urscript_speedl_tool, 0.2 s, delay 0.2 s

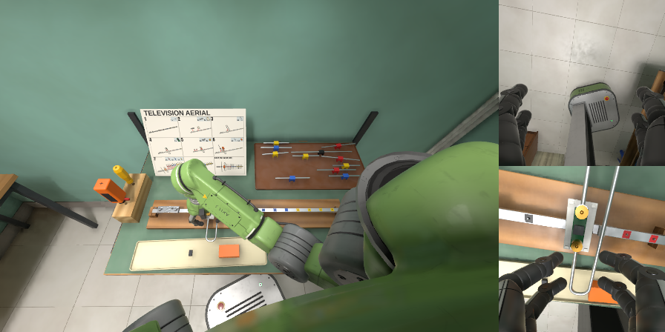R -142 671 247, 2 100 -5, 98 -1 19, 42, tips 18 -30 147, 18 29 147, -18 28 147, -18 -28 147. L -484 635 -311, 0 100 0, -15 0 99, 126, tips 18 74 147, 18 -74 147, -18 -74 147, -18 74 147. Base. Head -25 55. Camera 769, 0 82 57, 100 0 0

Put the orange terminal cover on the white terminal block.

speedl(in_tool([-0.067, 0.068, 0.015, 0.00, 0.04, 1.33]), a=5) # right
rq_move(152) # right
set_thumb([0.000, 0.000, 0.000]) # right
set_index([0.000, 0.000, 0.000]) # right
set_middle([0.000, 0.000, 0.000]) # right
set_ring([0.000, 0.000, 0.000]) # right
speedl(in_tool([0.000, 0.000, 0.000, 0.00, 0.00, 0.00]), a=5) # left
rq_move(0) # left
set_thumb([0.000, 0.000, 0.000]) # left
set_index([0.000, 0.000, 0.000]) # left
set_middle([0.000, 0.000, 0.000]) # left
set_ring([0.000, 0.000, 0.000]) # left
set_base([0.000, 0.000, 0.00])
set_head([0.00, 0.00])
